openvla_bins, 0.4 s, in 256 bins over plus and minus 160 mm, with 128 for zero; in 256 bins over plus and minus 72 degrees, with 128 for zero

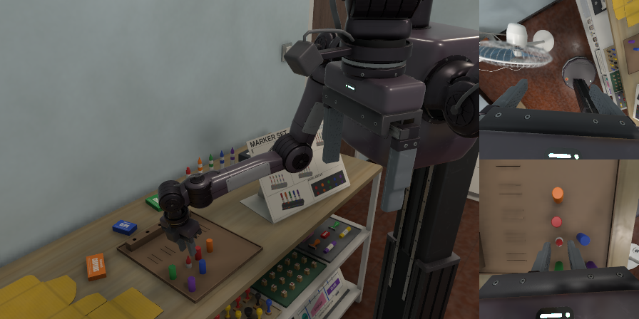R -153 263 1220, 13 80 59, 82 25 -52, 29. L 139 17 484, 1 90 45, -34 -41 84, 110. Base. Camera 1647, -1 -90 -44

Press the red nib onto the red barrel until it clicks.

130 138 137 128 128 128 67 128 128 128 128 128 128 255 128 128 128
